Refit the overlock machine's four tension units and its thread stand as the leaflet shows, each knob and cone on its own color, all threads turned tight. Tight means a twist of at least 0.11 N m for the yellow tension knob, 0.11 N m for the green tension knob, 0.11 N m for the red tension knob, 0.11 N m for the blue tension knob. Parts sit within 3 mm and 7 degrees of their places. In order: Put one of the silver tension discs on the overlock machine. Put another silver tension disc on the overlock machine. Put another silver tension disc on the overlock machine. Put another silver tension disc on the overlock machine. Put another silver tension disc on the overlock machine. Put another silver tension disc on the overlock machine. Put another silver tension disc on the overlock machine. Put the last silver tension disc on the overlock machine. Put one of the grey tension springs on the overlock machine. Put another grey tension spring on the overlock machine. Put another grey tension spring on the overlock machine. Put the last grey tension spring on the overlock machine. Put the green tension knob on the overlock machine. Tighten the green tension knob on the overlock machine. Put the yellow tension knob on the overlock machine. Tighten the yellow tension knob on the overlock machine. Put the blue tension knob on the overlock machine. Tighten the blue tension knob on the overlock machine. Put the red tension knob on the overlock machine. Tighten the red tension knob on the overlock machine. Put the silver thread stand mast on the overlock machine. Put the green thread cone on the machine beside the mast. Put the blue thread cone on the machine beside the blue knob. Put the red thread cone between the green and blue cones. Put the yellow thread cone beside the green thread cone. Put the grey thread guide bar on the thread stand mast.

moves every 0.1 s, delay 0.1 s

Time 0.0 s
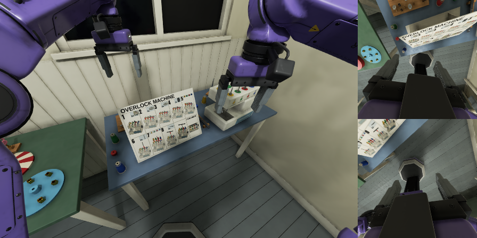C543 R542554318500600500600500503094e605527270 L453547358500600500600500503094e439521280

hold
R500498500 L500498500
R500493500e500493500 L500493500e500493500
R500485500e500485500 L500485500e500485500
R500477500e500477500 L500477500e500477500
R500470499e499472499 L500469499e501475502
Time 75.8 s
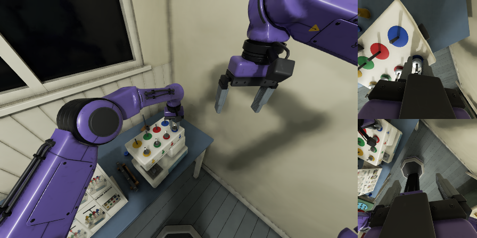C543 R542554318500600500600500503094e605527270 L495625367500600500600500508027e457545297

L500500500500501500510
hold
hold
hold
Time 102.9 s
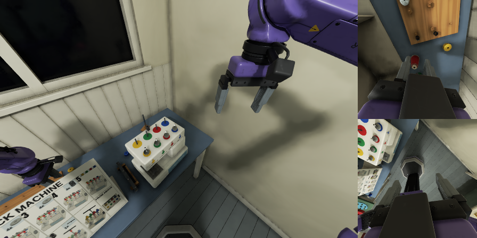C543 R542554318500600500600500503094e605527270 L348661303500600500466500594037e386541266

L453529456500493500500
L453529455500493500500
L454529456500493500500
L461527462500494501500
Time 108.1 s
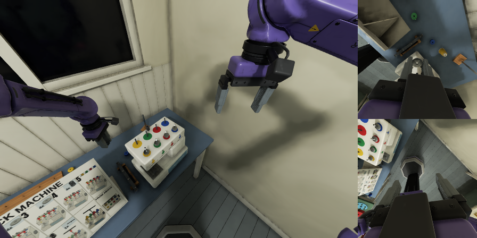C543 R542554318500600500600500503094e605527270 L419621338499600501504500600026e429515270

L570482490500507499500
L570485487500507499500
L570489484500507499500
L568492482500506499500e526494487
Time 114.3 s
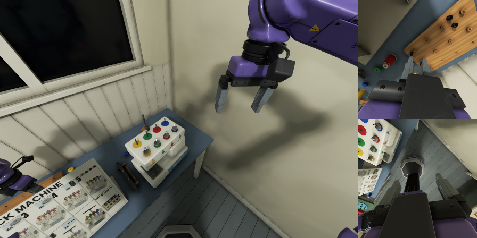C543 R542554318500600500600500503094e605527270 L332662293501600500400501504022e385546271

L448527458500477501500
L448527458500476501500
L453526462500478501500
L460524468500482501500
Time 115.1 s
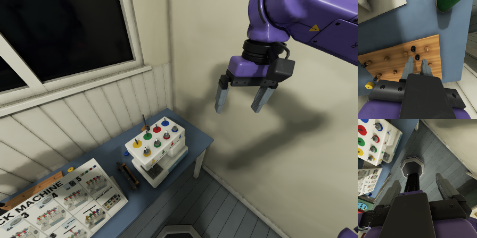C543 R542554318500600500600500503094e605527270 L308676273500600500406500467022e373569260

hold
hold
hold
L501509500
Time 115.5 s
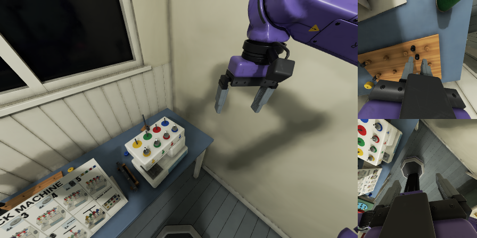C543 R542554318500600500600500503094e605527270 L308676274500600500406500466022e373569261

L501517500
L501521499
L500519499
L500514499
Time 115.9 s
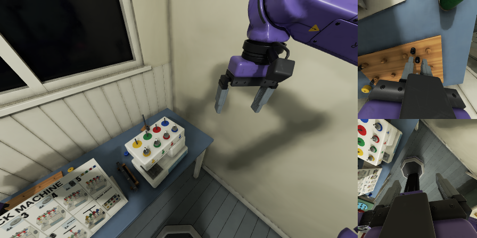C543 R542554318500600500600500503094e605527270 L308681273500600500406500467022e372574260

L500510500
hold
hold
L500501500
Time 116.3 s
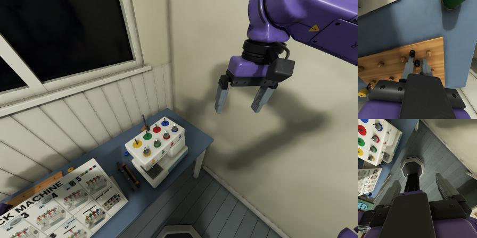C543 R542554318500600500600500503094e605527270 L308684273500600500406500467022e372576260

L500500500500500500478
hold
hold
hold
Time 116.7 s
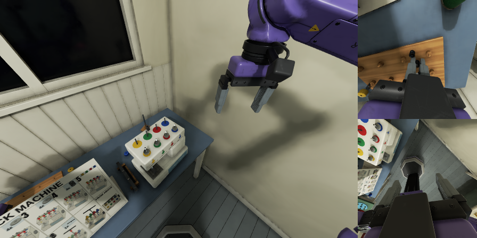C543 R542554318500600500600500503094e605527270 L308684273500600500406500467012e372576260

L500500500
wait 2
L500488501
L503476503500502500500
L515468512500507499500
L529469521500514499500
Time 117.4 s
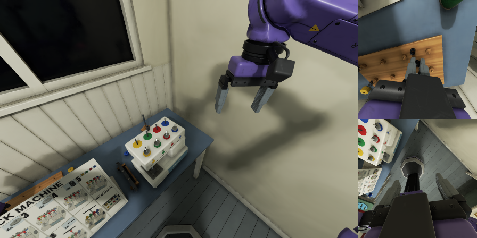C543 R542554318500600500600500503094e605527270 L309679275500600500405500469012e373570261

L541471530500520499500
L547472536500523500500
L550473539500525500500e524456518
L551474541499525500500e526460517
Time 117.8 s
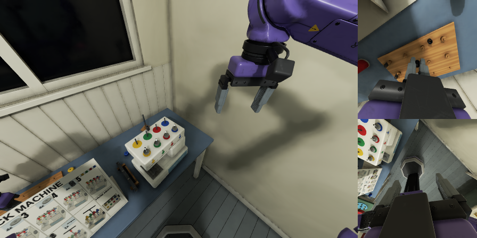C543 R542554318500600500600500503094e605527270 L323669285499600501400499492012e380554267

L551474542499525499500e527464516
L550473543499525499500
L550473543500526499500
L551473543500526499500
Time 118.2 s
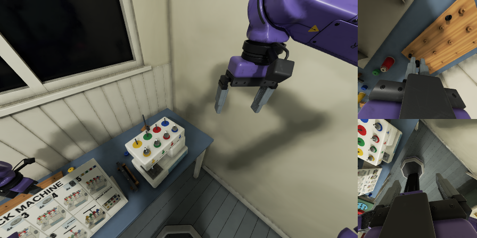C543 R542554318500600500600500503094e605527270 L339660300499600500402499521012e389543273

L551473542500526499500
L551472541500525499500
L551471540500525500500
L552470540500525500500
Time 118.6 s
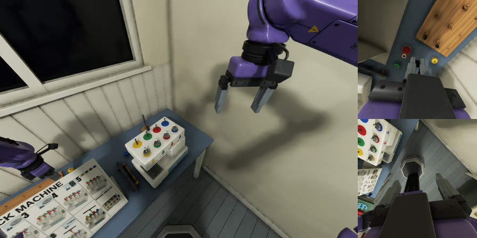C543 R542554318500600500600500503094e605527270 L356651313500600500412500548012e399534276

L552469539500525500500
L553469537499525499500
L554468535499525499500e527483499
L555468533500525499500
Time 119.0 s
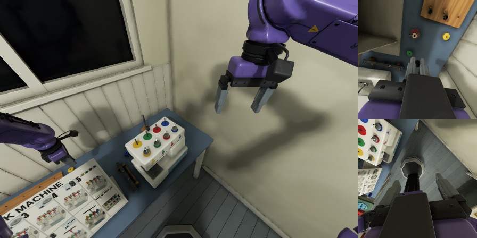C543 R542554318500600500600500503094e605527270 L373641326500600500430500571012e410528278

L555467531500525500500
L556468528500525500500
L558469525500525500500
L560470521500525499500
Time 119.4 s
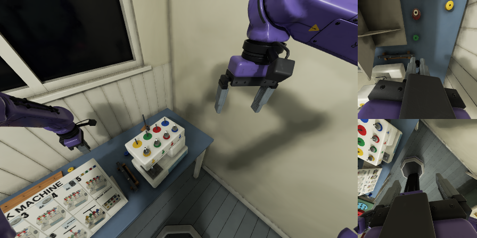C543 R542554318500600500600500503094e605527270 L392630336499600500453500588012e419522277

L561471517500525499500
L561473512500525499500e519487490
L563476507500525499500e518488488
L564478501500525499500e518488487
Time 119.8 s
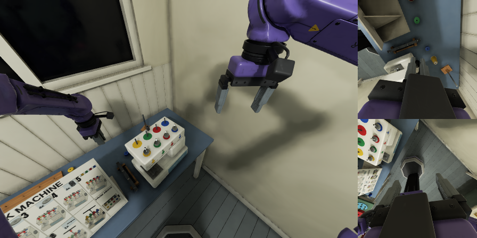C543 R542554318500600500600500503094e605527270 L412621341500600500481500598012e427518273

L566481496500525500500e520488486
L567484491500525500500
L569487486500525500500
L569489482499525499500
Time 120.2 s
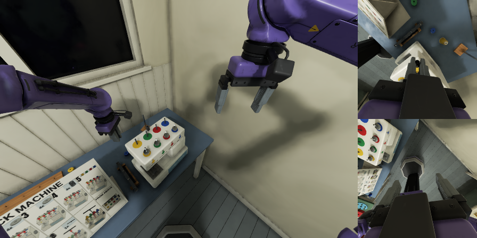C543 R542554318500600500600500503094e605527270 L434615339499600501510499600012e434514269

L569492478499524499500
L566496476499523499500
L557500478500520499500
L545504482500516499500
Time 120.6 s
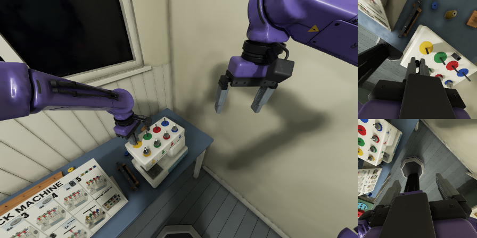C543 R542554318500600500600500503094e605527270 L456613331499600500536500593012e441511264

L527504488
L513503494
hold
hold
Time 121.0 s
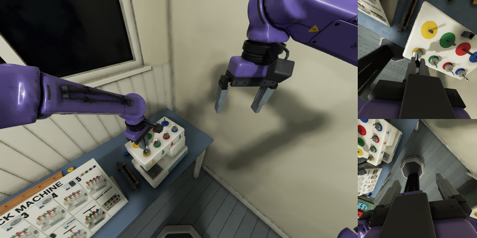C543 R542554318500600500600500503094e605527270 L463614328500600500543500590012e443511263

hold
hold
L500503501
L499507501
L499513501e498504509
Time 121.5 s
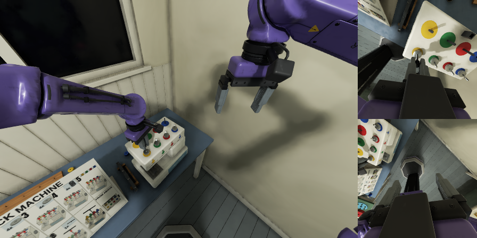C543 R542554318500600500600500503094e605527270 L463615329500600500543500590012e443511264

L499517501
L500520500
L500521500
L500516499
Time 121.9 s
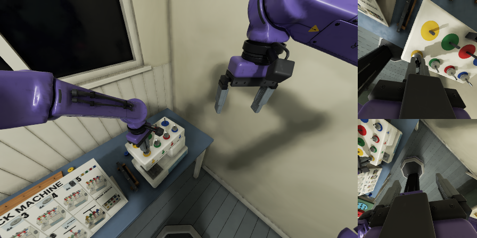C543 R542554318500600500600500503094e605527271 L463620329500600500543500590012e443512267

hold
hold
hold
hold
